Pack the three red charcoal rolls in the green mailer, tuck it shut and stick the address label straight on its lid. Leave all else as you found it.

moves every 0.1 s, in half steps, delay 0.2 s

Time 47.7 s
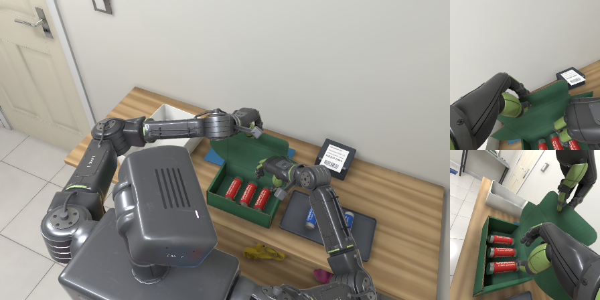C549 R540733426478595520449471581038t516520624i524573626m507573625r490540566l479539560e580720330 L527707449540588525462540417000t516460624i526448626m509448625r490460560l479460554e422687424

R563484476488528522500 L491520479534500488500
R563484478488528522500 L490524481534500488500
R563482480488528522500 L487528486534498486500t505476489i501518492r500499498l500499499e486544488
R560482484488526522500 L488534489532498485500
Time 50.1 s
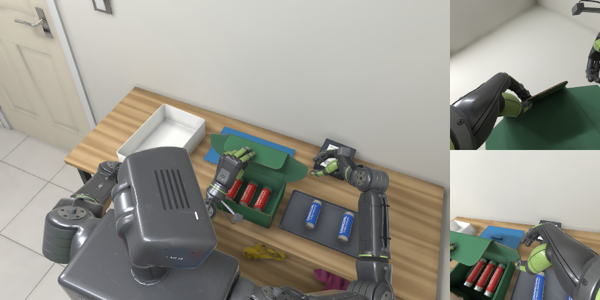C549 R573722433436571529540499592038t516520624i524573626m507573625r490540566l479539560e585715325 L523722441563512577495599488000t517461624i528449625m503447625r490457556l478458551e419718413

L497506495493502504500t500501499i496497500m504498500
L499508498493502504500t500503499i499495500m501496499
L499512498490500506500t499510499i499489499m501490499r500501502l500501501
L497514497488500505500t499518501i498479499m500480499r501503503l501503503
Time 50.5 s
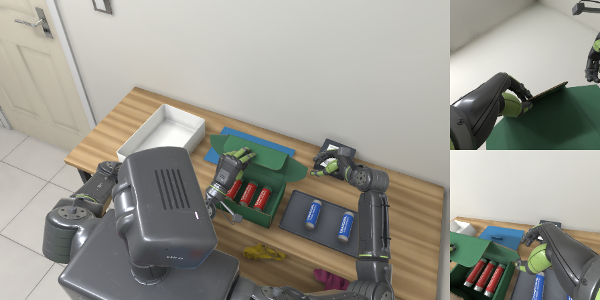C549 R573722433436571529540499592038t516520624i524573626m507573625r490540566l479539560e585715325 L523723440564516575493599485004t517462624i525444626m507443626r490457556l478458551e418717413

L497516495486500505500t499515501i498479498m500481498r500502506l501502505
L497518497486500507500i498485497m499486498r500501504
L496518499486498507500t499503500i499493498m498494499l500500502
L496518499484498506500i500503501m498500500r500500503l500500502
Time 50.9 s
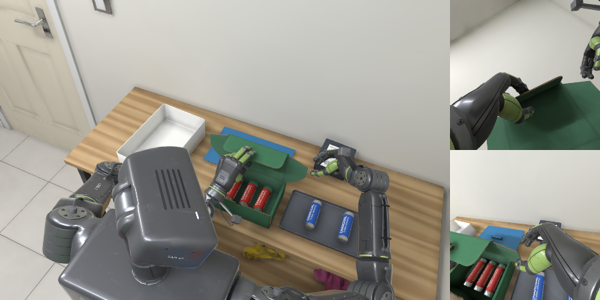C549 R574722433436571529540499592038t516520624i524573626m507573625r490540566l479539560e585715325 L523726439563524574490597477041t516478624i523422625m507422624r490460561l479461555e417718413

L496520501482500508500i501507502m498504500r500500504
L497520503482500508500i501509502m499507500r500500503
L499520506482500508500i501509500m500509500r500500502l501500502e499492504
L501518506482500508500i500508500m500511500e501490506
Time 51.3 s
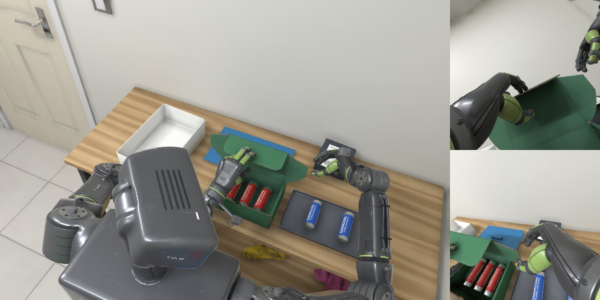C549 R574722432436571529540499591038t516520624i524573626m507573625r490540566l479539560e585715325 L523730439561536571484593466046t515480624i523421625m506417624r490460565l478461557e416719413

R498498500 L501514506482500508500i500504500m500513500e499490506
L499510504482500508500i500499500m500512499l500500501
L498498501480500507500m500510499
L495486495479500509500i500498500
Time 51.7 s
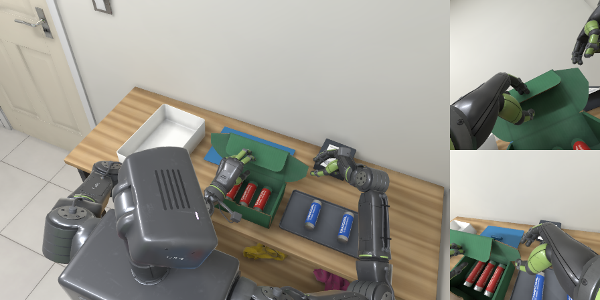C549 R574722433436571529540499592038t516520624i524573626m507573625r490540566l479539560e585715325 L523734440558548565479587455038t515480624i524430626m506424625r490460566l479461559e416717414

L493472488477500509500
L491460485475500510500i500499500m500501500
L487452486472500512500e497458520
L484446488472500512500m500498501e496448524
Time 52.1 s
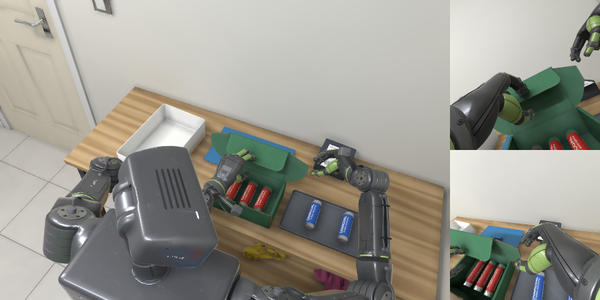C549 R574722433436571529540499592038t516520624i524573626m507573625r490540566l479539560e585715325 L522730437554564555472575440035t515480624i524427625m506432624r490460566l479461559e414712416

L478442499470500513500m500497501
L470438513468500515500m500497501
L453446525467502508500m500497501
L425468535469504499500m500498500
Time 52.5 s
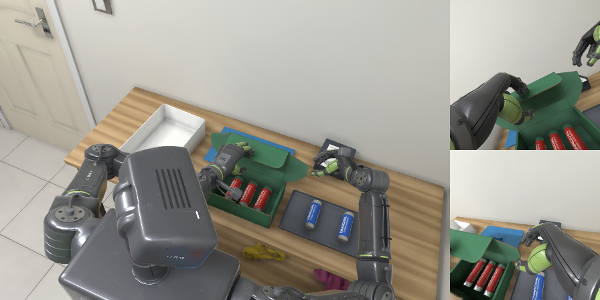C549 R574722433436571529540499592038t516520624i524573626m507573625r490540566l479539560e585715325 L518718437546579540466557425037t515480624i524427625m506429625r490460566l479461559e412700421

L405488543469506490500e386466478
L396494545470506488500e379464466
L398494547468506488500e391464459
L407496551466508488500e409462459
